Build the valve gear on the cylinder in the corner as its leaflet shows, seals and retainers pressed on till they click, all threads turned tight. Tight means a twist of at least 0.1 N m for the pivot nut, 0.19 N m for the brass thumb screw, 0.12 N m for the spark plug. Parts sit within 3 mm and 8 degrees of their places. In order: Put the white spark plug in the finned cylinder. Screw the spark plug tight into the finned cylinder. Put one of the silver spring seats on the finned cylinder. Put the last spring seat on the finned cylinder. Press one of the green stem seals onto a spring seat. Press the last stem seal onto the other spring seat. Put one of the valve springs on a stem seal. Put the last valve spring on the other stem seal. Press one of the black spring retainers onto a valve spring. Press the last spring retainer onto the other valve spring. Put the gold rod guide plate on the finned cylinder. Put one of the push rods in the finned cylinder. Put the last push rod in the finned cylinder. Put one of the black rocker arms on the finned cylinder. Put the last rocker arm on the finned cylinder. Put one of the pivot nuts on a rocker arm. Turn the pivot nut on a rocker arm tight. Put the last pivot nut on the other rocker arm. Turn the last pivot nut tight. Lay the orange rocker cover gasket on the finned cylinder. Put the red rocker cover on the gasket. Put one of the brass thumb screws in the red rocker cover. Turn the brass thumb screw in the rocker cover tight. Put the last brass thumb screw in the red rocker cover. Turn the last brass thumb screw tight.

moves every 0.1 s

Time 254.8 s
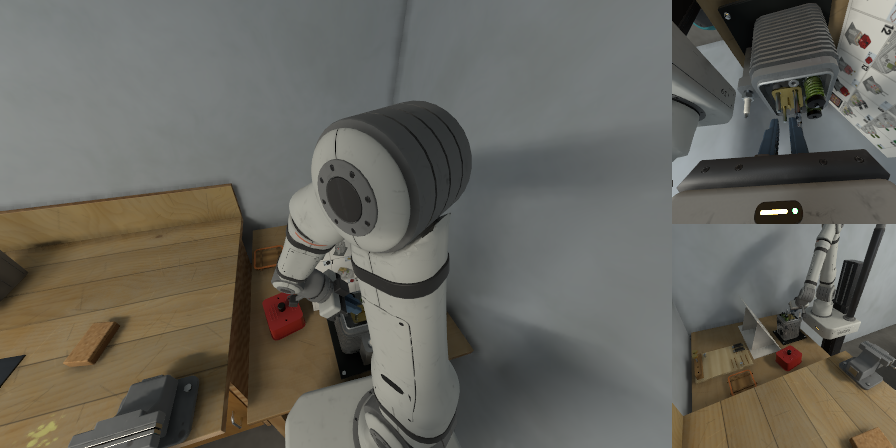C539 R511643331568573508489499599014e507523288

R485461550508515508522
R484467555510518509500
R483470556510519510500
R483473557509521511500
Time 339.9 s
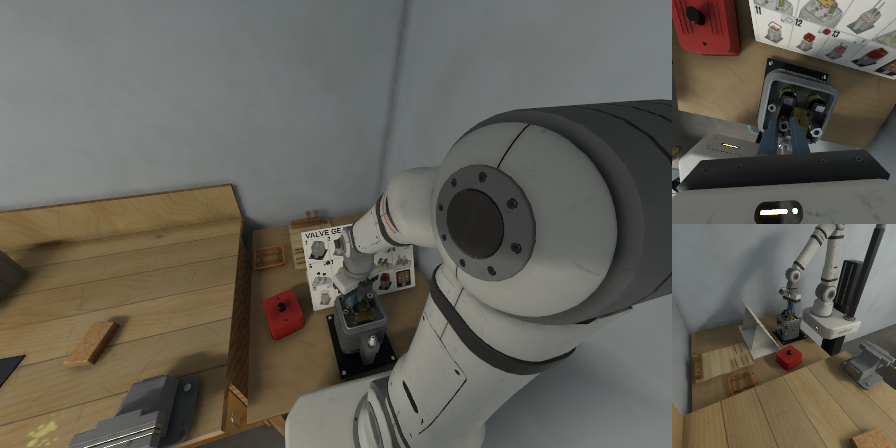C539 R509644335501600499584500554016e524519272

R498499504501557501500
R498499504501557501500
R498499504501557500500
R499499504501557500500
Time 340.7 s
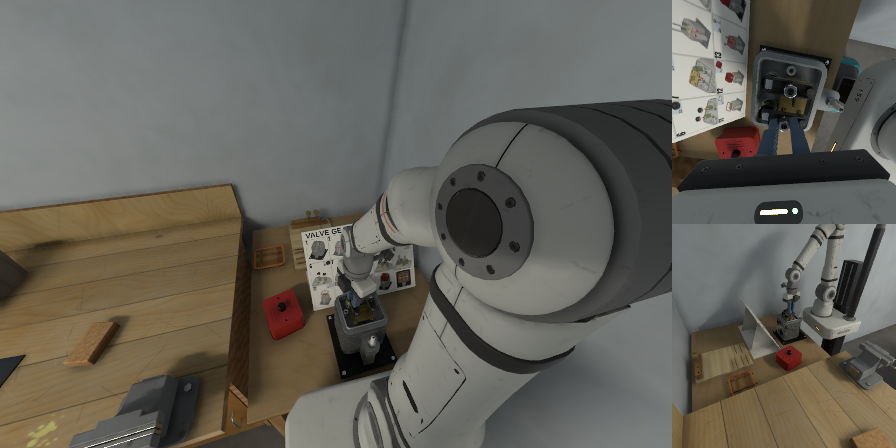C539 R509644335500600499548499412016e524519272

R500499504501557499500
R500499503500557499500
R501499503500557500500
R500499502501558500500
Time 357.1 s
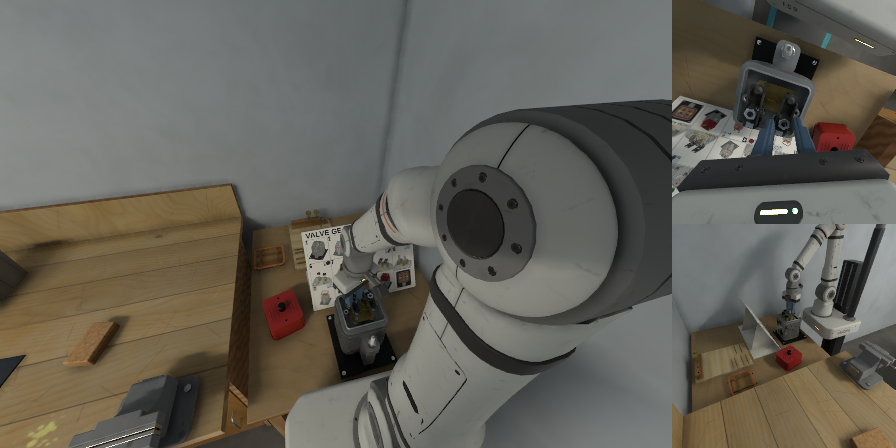C539 R509644336500600500426500433026e524519272

R500500500500445500500
R500500500500445500500
R500500500500445500500
R500500500500445500500
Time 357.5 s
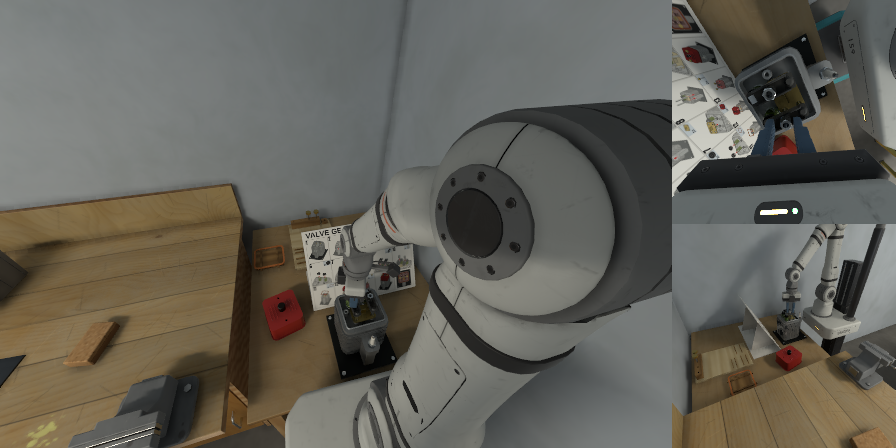C539 R509644336500600500497500400026e524519272

R500500500500445500500
R500500500500445500500
R500500500500445500500
R500500500500445500500
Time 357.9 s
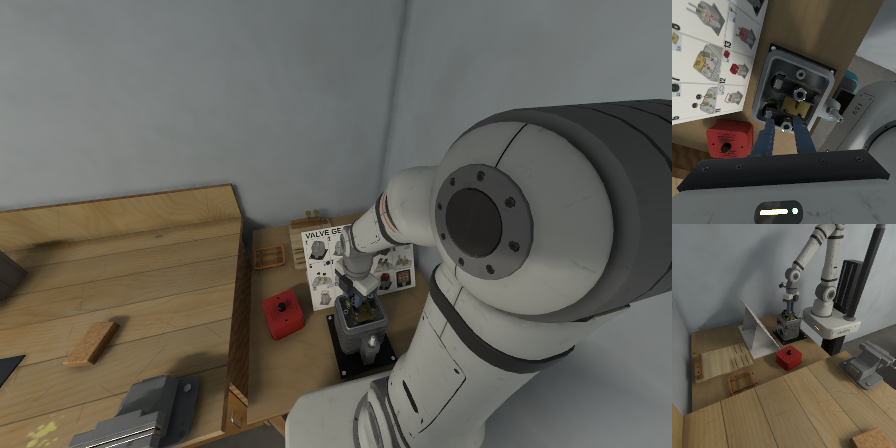C539 R509644336500600500562500422026e524519272

R500500500500445500500
R500500500500445500500
R500499500500445500500
R500499500500445500500
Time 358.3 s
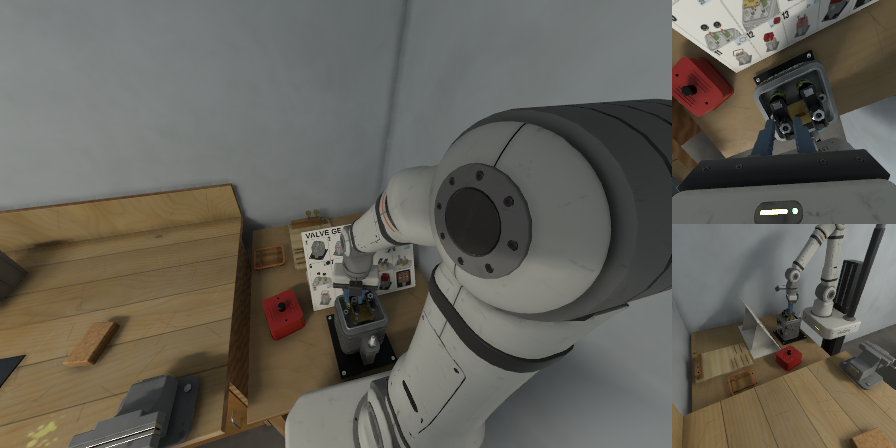C539 R509644336500600500600500501026e524519272

R501500500500445500500
R501500500500445500500
R500500500501445500500
R500500499501444500500
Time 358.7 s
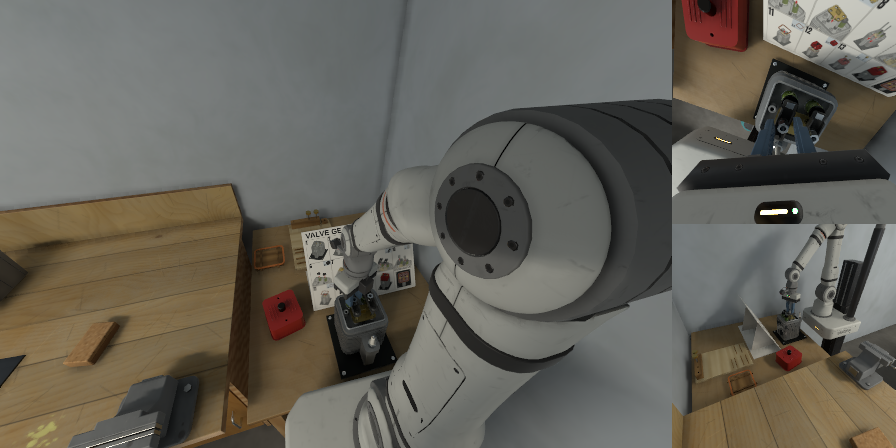C539 R509644336500600500569500572026e524519272

R500500499500444500500
R500500500500445500500
R500500501500445500500
R500500500501445500500
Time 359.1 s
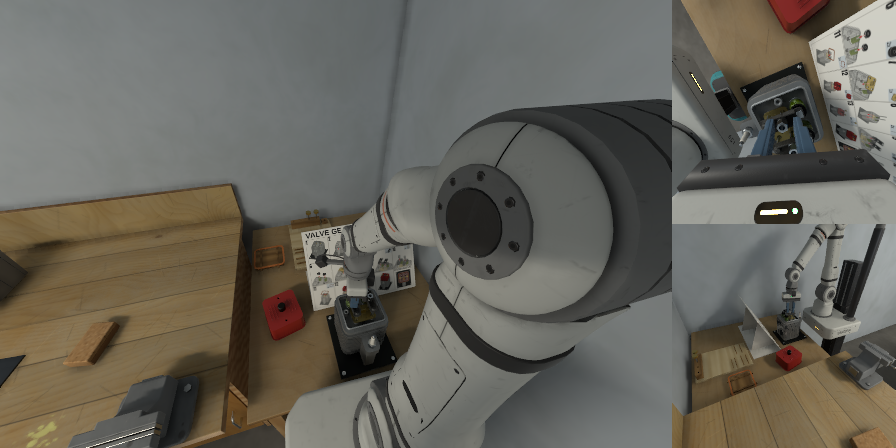C539 R509644336500600500495500600026e524519272

R500499500501445500500
R500499500500445500500
R500500500500449500500
R500501500500467500500
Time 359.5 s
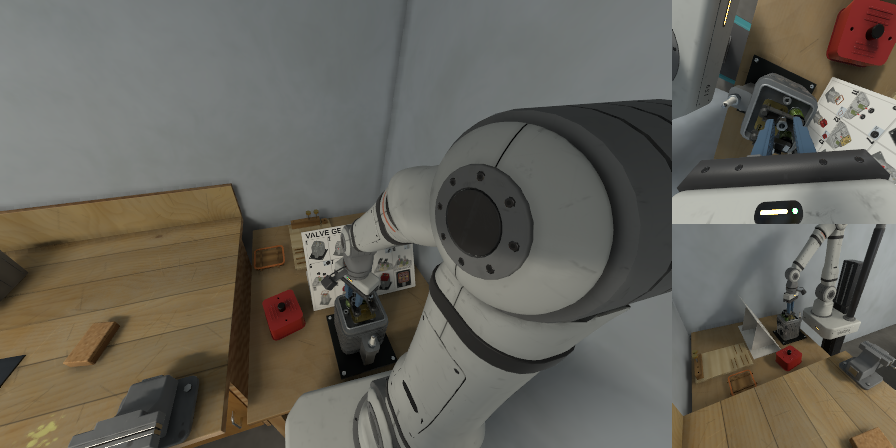C539 R509644336500600500426500567026e524519272

hold
hold
R500499500500500500474
hold
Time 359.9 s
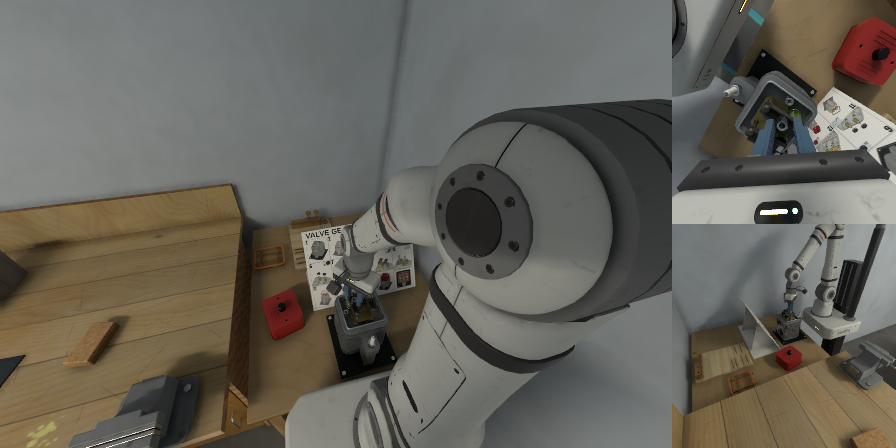C539 R509644336500600500419500558025e524519272

hold
hold
hold
hold
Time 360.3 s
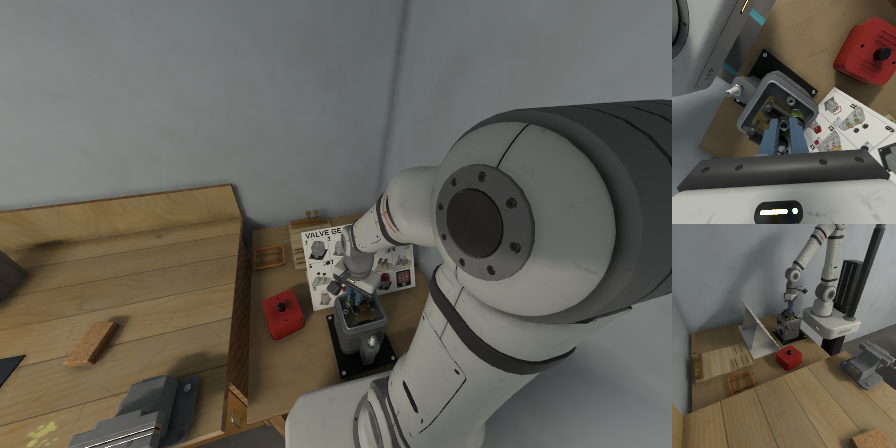C539 R509644336500600499419501558014e524519272

R498500501501504500500
R498500501501522500500
R498500502500542500500
R498500502500552501500
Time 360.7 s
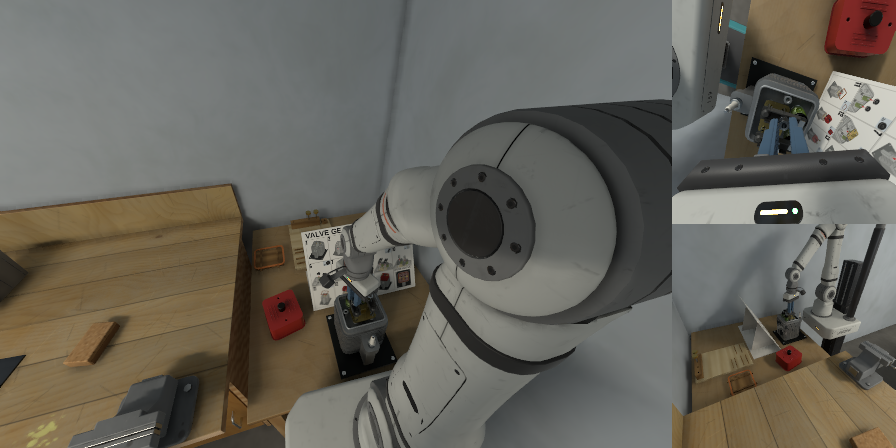C539 R509644336501600499448501585014e524519272

R498500502500554501500
R498500502501554500500
R497500502501554500500
R497500502500555501500
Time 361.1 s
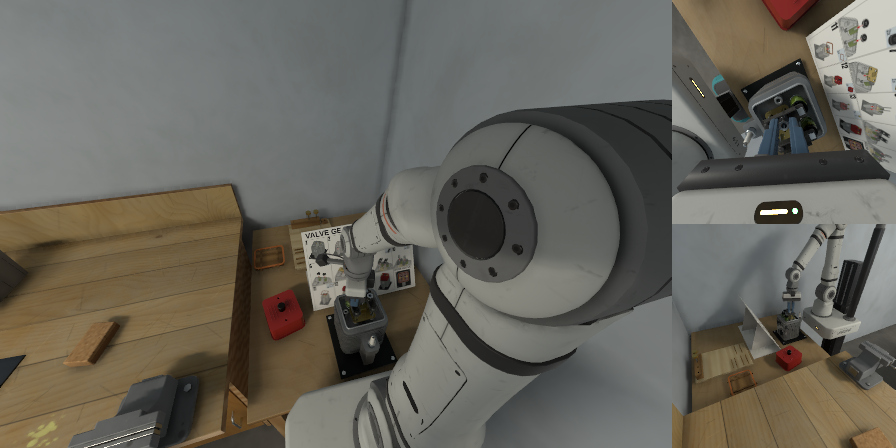C539 R509644335501600500522500597014e524519272

R497500503500555501500
R497500503501554501500
R498500503501554500500
R498500503501555500500
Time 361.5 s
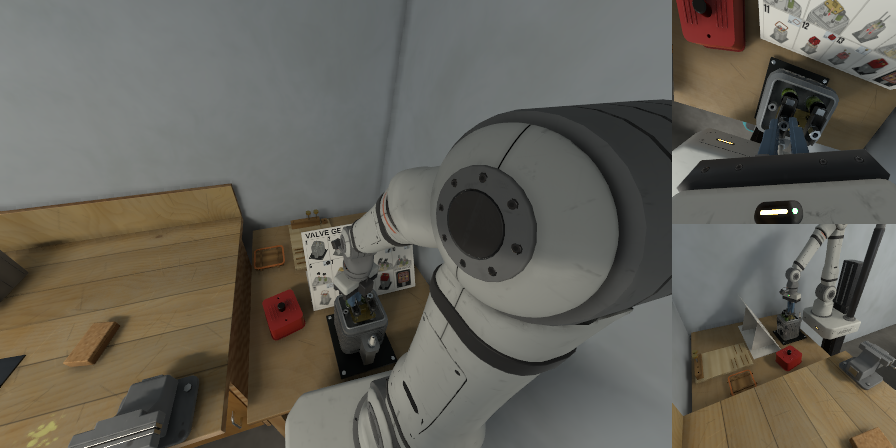C539 R509644335501600499585500553014e524519272

R498500504501555501500
R498500504501554501500
R498500504501554500500
R499500504501554500500
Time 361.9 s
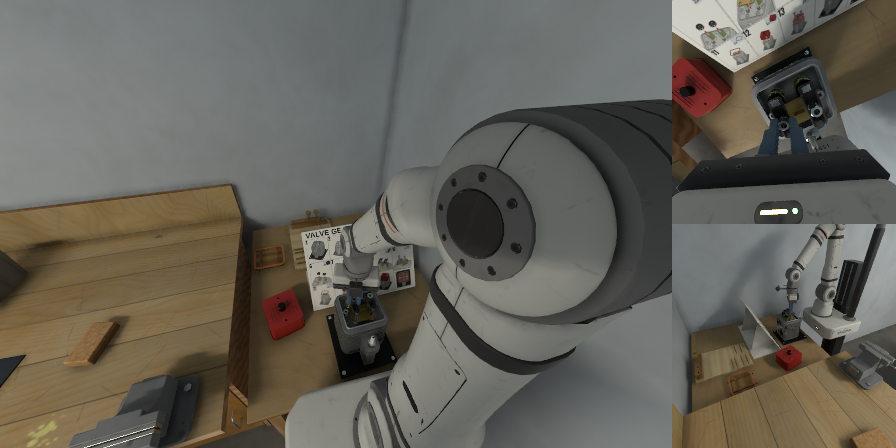C539 R509644335501600499598499478014e524519272

R499500504501554500500
R499500504501555500500
R499500504501555500500
R499500504501555500500
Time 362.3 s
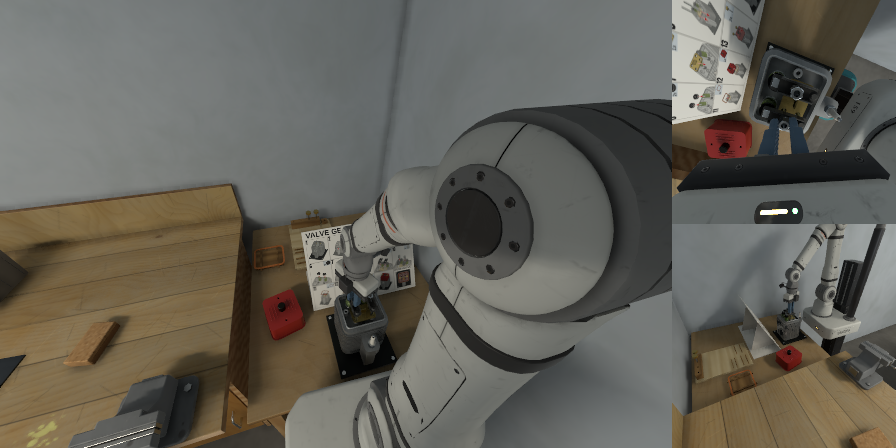C539 R509644335500600499554499416014e524519272

R500500503501555500500
R500500503501555500500
R500500503501551500500
R499500503501534500500
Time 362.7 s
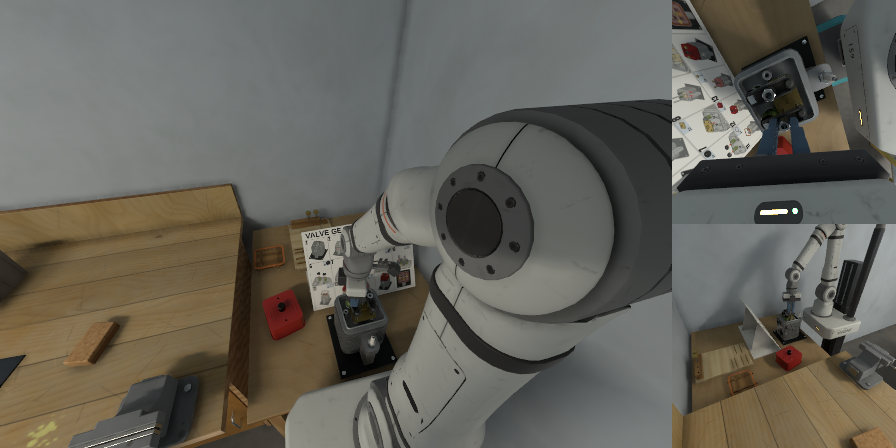C539 R509644336500600499485499401017e524519272

hold
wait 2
R499499503501501500510
hold
hold
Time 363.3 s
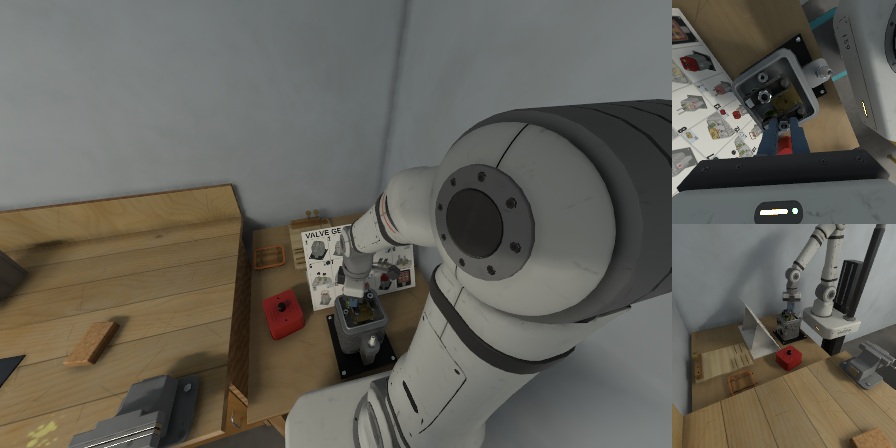C539 R509644336501600500479500402018e524519272

hold
hold
R500500499
hold
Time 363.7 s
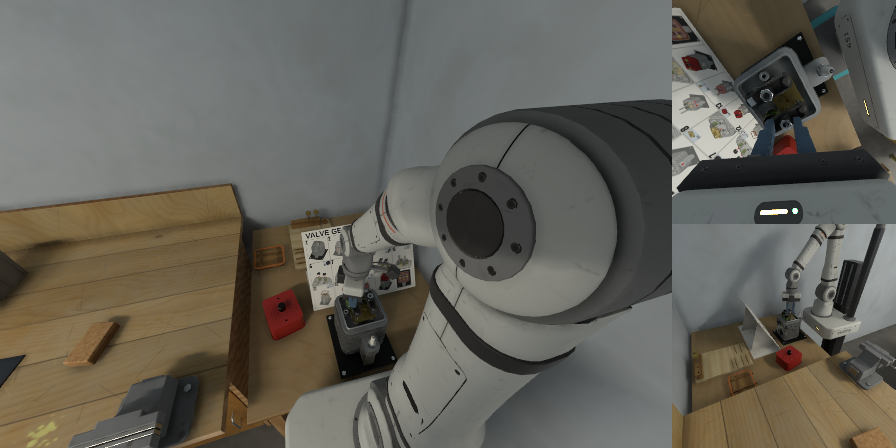C539 R509644336500600500479500402026e524519272

hold
hold
R500491500
R498483501
R487481507499496501500
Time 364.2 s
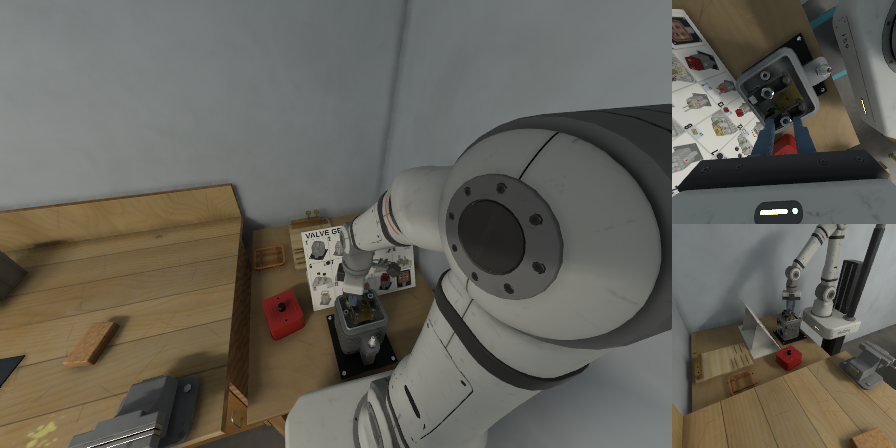C539 R509641336500600500479500402026e525519268

R473487515498492501500
R459496523497490500500
R451503528498488500495
R447509530499488500500
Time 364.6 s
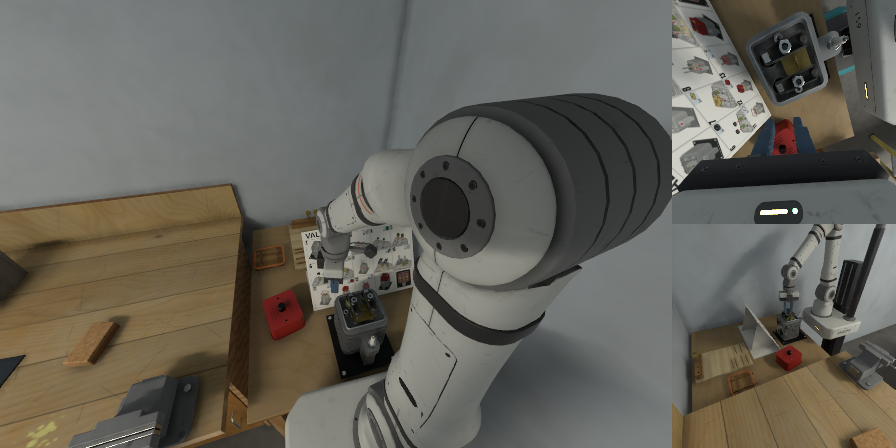C539 R496637343500600498490498401026e520520279

R447513531499489500500
R449516532500490501500
R450519533500491501500
R452521534501492501500
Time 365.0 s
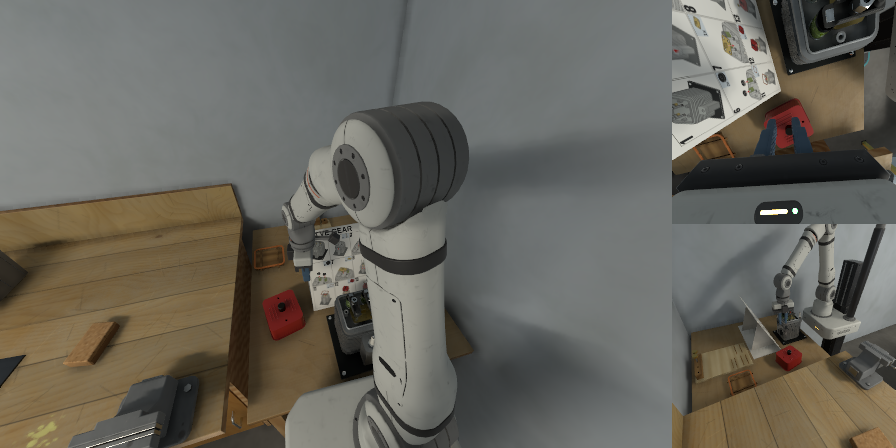C539 R474642356501600497506496400021e507525298

R453523535501493501500
R455525536501494502500
R456526537501495502500
R458528539501495503500
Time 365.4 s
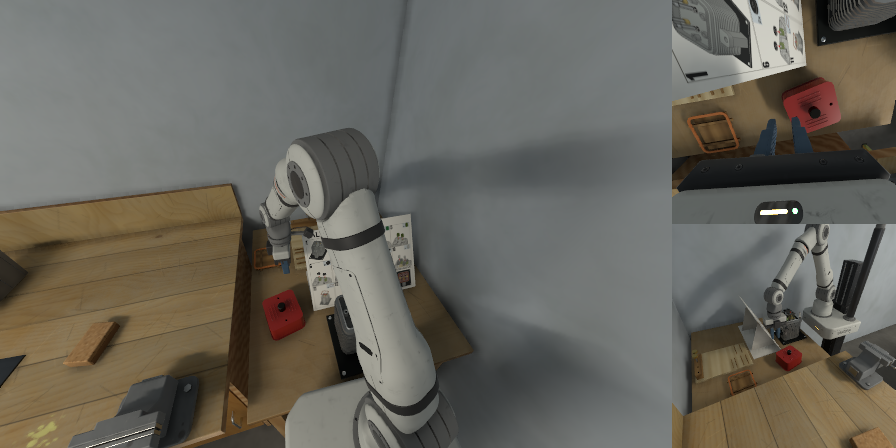C539 R452654373500600497517497401021e493537315

R460529540501496504500
R463531541501496504500
R465531541501496505500
R468533542501497506500
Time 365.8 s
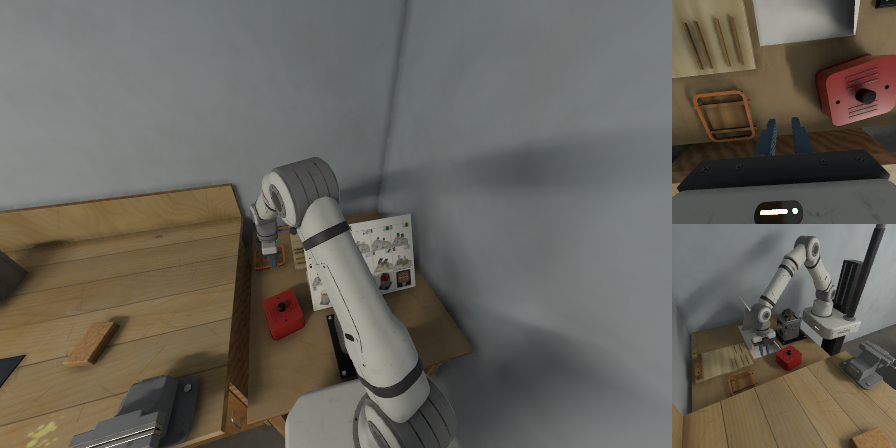C539 R437666390495600497523498403021e483553330

R472533541500498506500
R478530535500498506500
R484526527500498505500
R492521517
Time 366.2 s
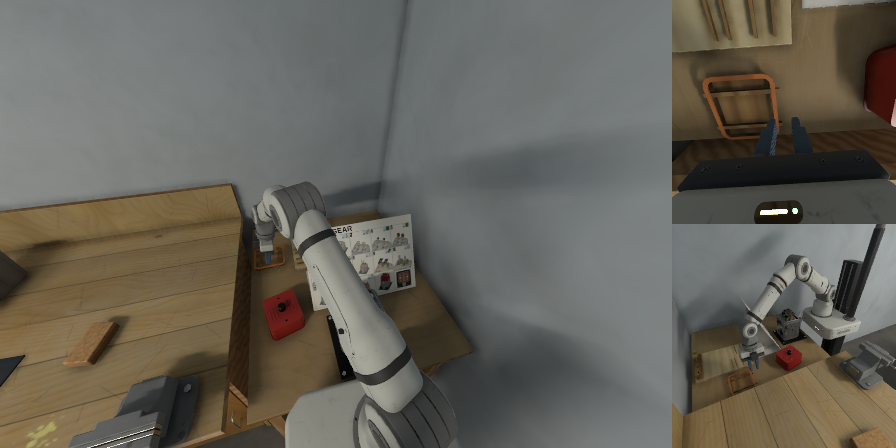C539 R427679404488599496526499404021e477570341

R497518508500500502500
R499511503
hold
hold
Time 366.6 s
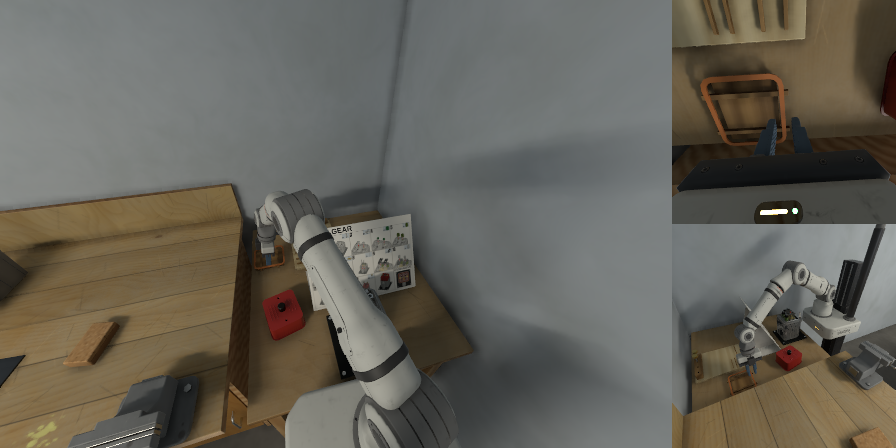C539 R426684407487599496527500404021e477575344

R501500499
hold
R500501500
R499506500500501500500
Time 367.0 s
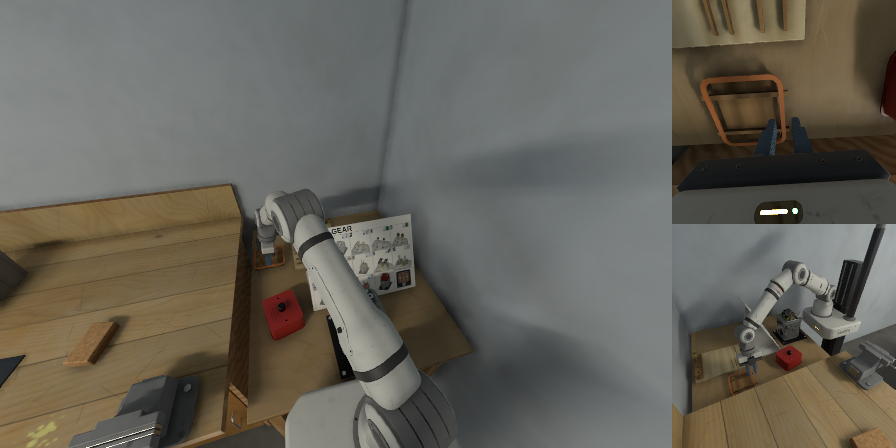C539 R426684407487599496527500404021e477575344

R498511500501502500500
R498513500501502500500
R498512500500502500500
R499510500500501500500
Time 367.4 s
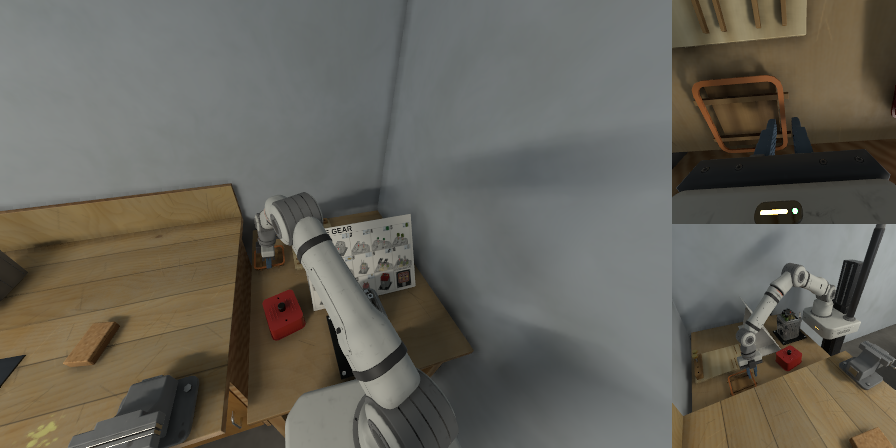C539 R425689407487599497524500403021e476578345

R500508500
R501505500
R500503500
R500502500
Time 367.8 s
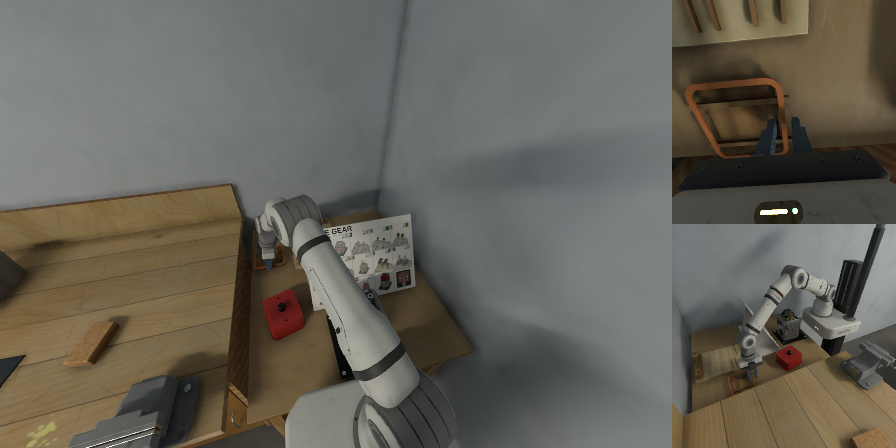C539 R425692407487599497524500403021e475580345

hold
hold
R500499500500500500479
hold
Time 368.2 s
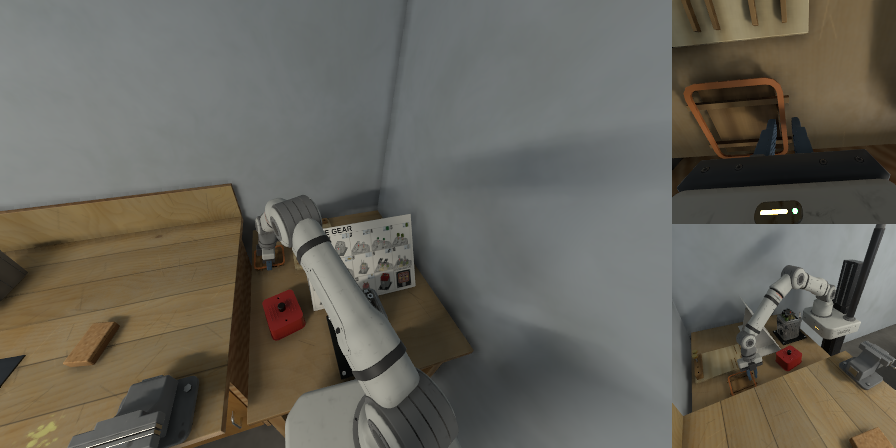C539 R425692407487599497524500403018e475580345

hold
hold
hold
hold
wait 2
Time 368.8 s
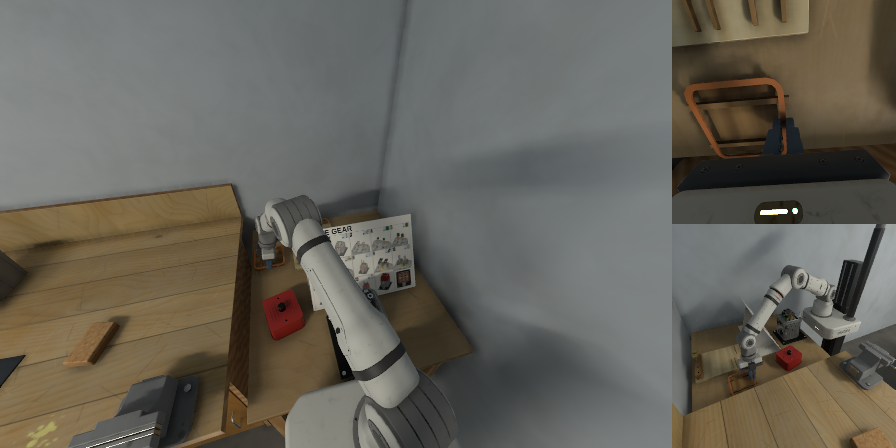C539 R425692407487599497524500403006e475580345

R500490500
R501479500
R506466498500498501500
R512457496500496503500
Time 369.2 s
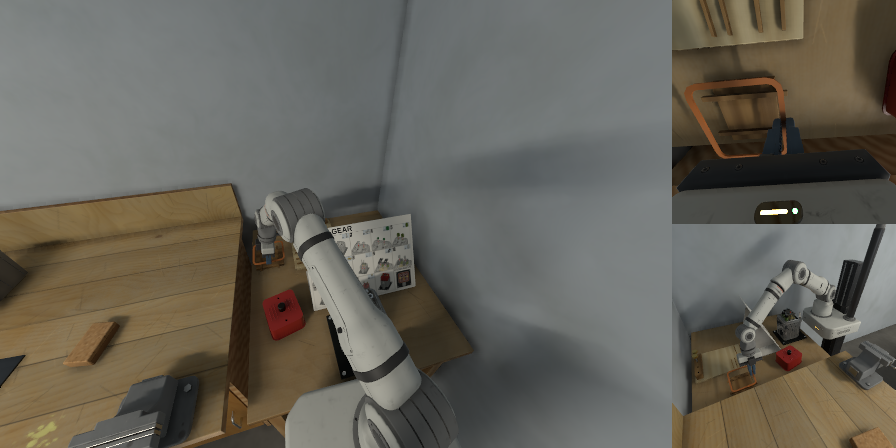C539 R427682406485599497526501403006e477574343

R518447495501491504500
R521441492501487504500
R523439489502482503500
R524439486504477503500
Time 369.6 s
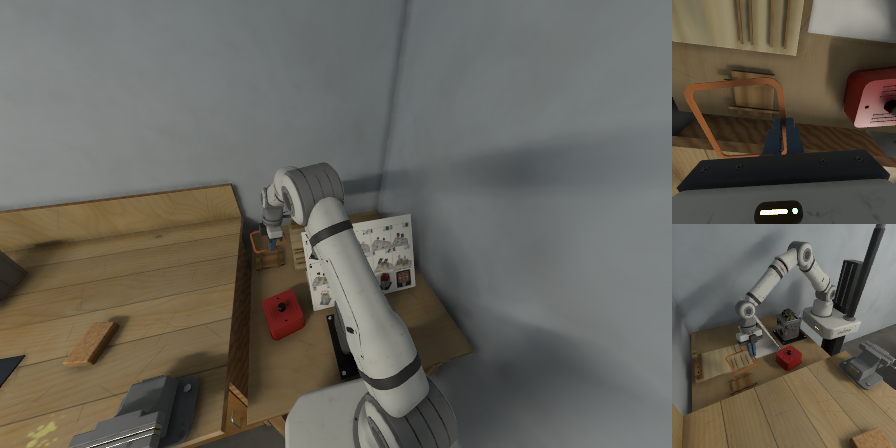C539 R435657402480598497545506411006e486556336

R526442483505473502500
R526445481506470501500
R526451481506468500500
R525457480506467500500
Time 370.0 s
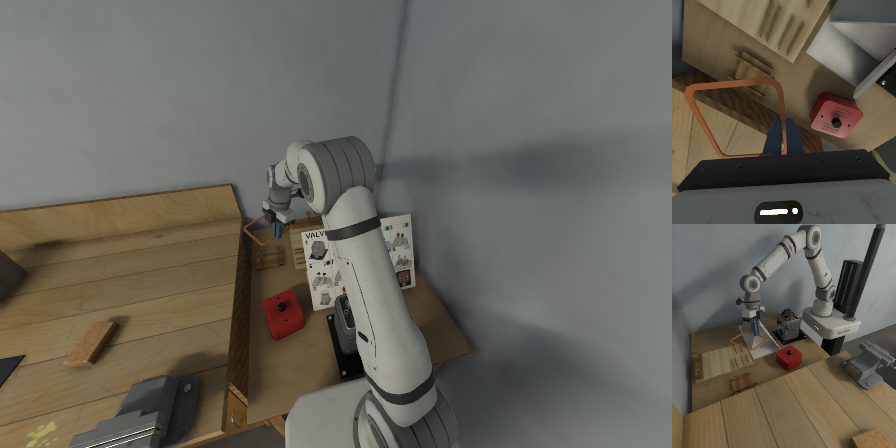C539 R446635395480598497578514439006e496540323

R525465480506466499500
R524470480507466499500
R524474480506467498500
R525477480506467498500
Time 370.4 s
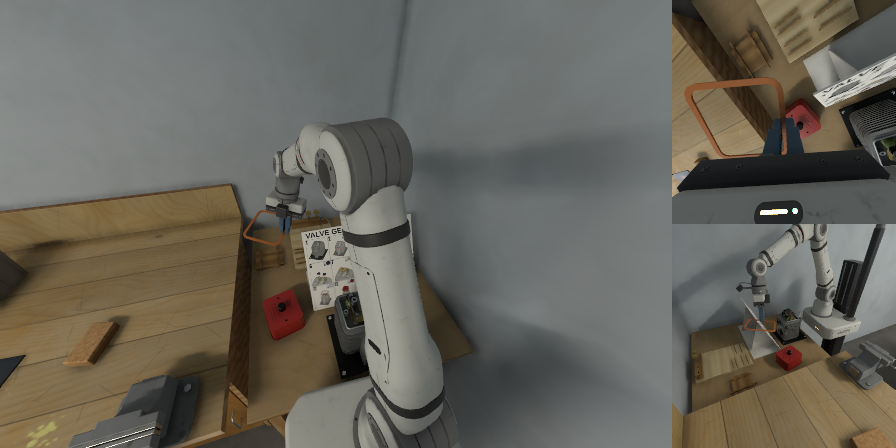C539 R455624387482598497596517479006e504531311

R526482481506467497500
R526485480505467497500
R526488480505467496500
R526491480505467496500
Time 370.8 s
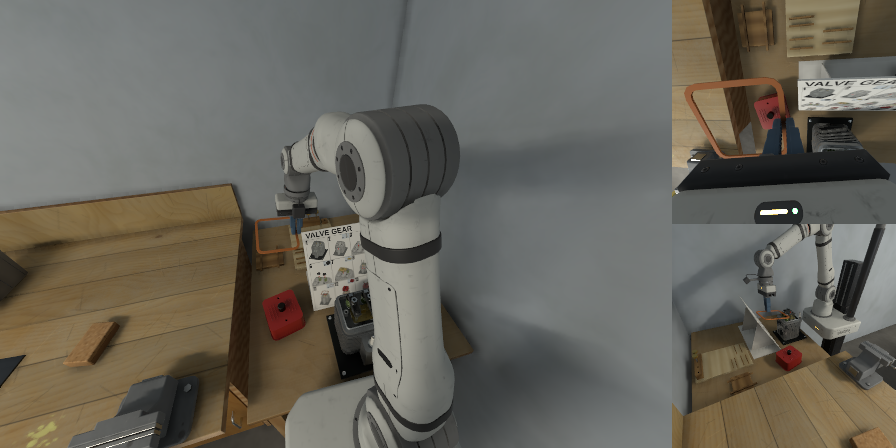C539 R467617377488599498594511533006e510526301

R528495480504467496500
R529497480503467496500
R530500480503467495500
R530502479503467495500
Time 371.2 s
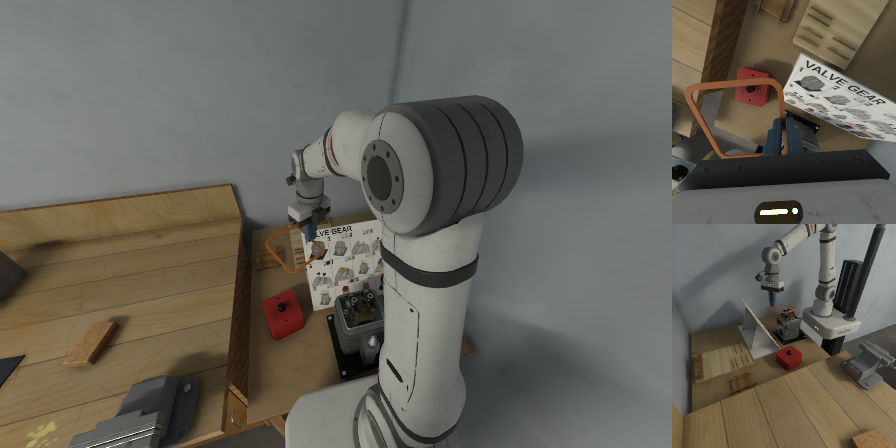C539 R478616370494600499572505570006e515522291

R532506479502467494500
R534509480502467494500
R535512480501467494500
R537515479500467494500
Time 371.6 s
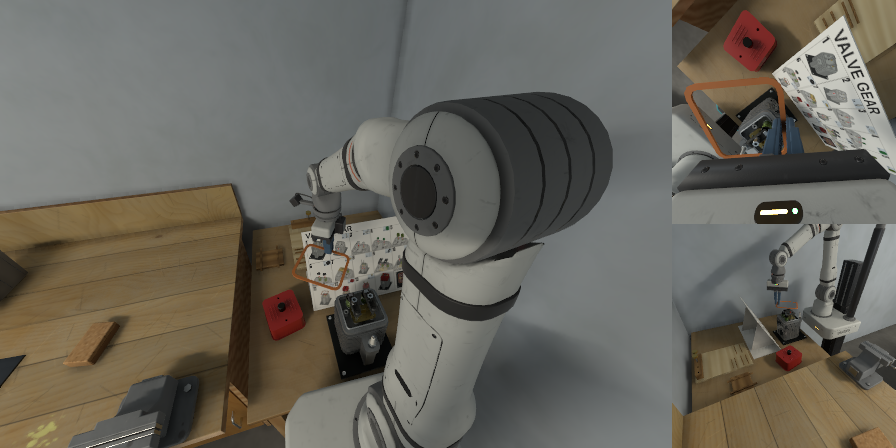C539 R494620360503600501525498597006e520520282

R539520479499467493500
R540524480499469493500
R535527483499474493500
R528527487499480495500
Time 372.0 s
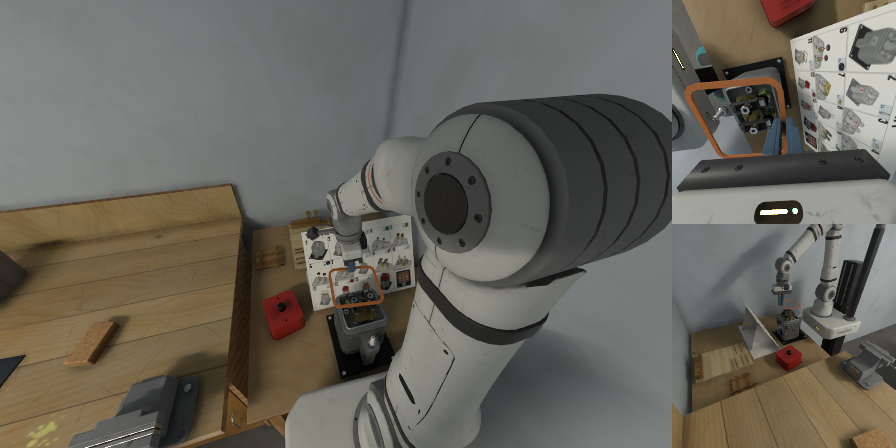C539 R509631352512599502484500599006e522519277

R517525493499488497500
R507520497500495498500
R501512499
hold
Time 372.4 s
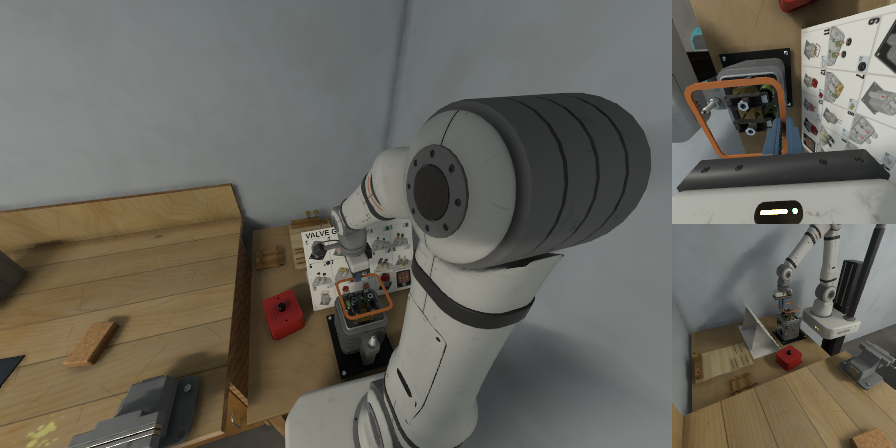C539 R512638351514599503476500597006e522520280

hold
hold
R500499499504500501500
R499500498508500502500
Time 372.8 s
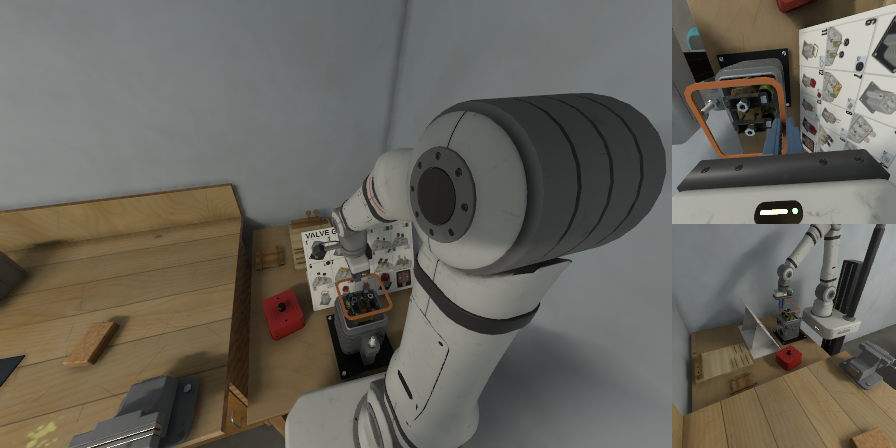C539 R512638350513599507476496597006e522520279

R499504497507500501500
R500509499
R500515501
R500520500
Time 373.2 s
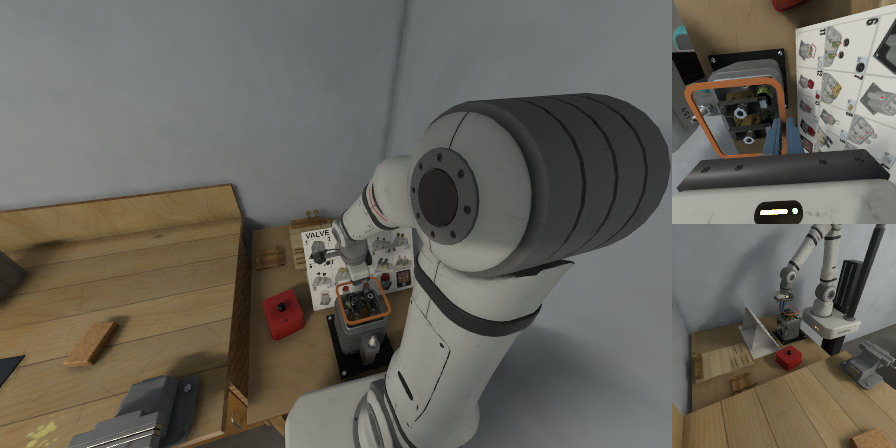C539 R512643350513599511476492597006e522520279

R500522499
R500522500
R500519500
R500515499
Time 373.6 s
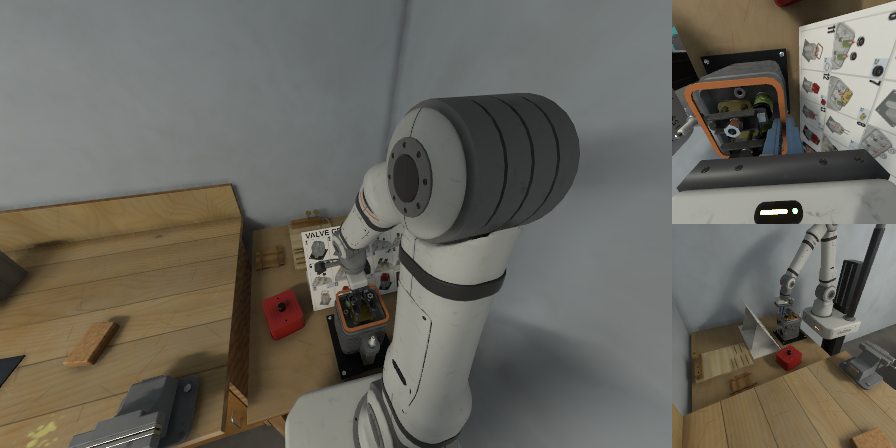C539 R512652350513599511476492597006e520521287

R500510500
R500507500
R500504500
hold
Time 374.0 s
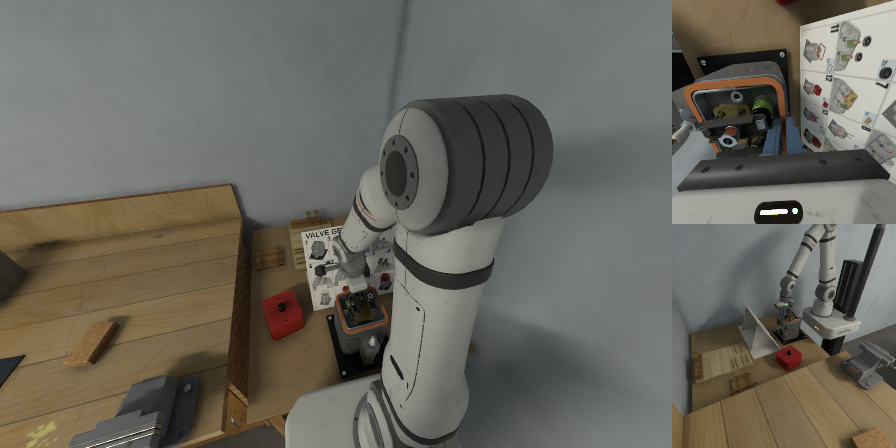C539 R512654350513599511476492597006e519522290

hold
hold
R500500500500500500510
R500500500500500500509
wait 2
